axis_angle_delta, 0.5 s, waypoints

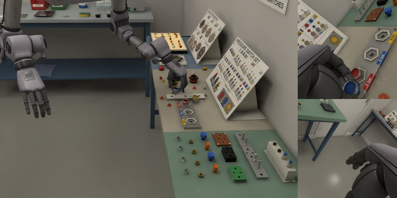R 350 -300 213, 0 0 -100, 100 0 0, 96, tips 15 -12 123, 26 105 124, 5 106 125, -16 106 122, -40 102 103. L 318 357 89, 0 0 -100, -86 -51 0, 22, tips 14 -26 124, 22 -64 126, 5 -63 125, -12 -42 56, -27 -39 52. Base. Camera 1361 -521 781, -72 49 -49, 56 83 1

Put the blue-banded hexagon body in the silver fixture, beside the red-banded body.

right position: 0.0 0.0 0.0; rotation: -0.26 0.07 0.96 0.1; thumb: 0.0 0.0 0.0; index: 0.0 0.0 0.0; middle: 0.0 0.0 0.0; ring: 0.0 0.0 0.0; little: 0.0 0.0 0.0
left position: 10.6 -1.4 -1.1; rotation: 0.11 0.02 -0.99 3.5; gripper: 0.7; thumb: 0.2 -2.0 -0.6; index: -0.1 1.2 -0.4; middle: 0.0 0.8 -0.4; ring: 0.0 -0.1 -0.1; little: 0.0 0.0 0.0
base: 0.0 0.0 0.0
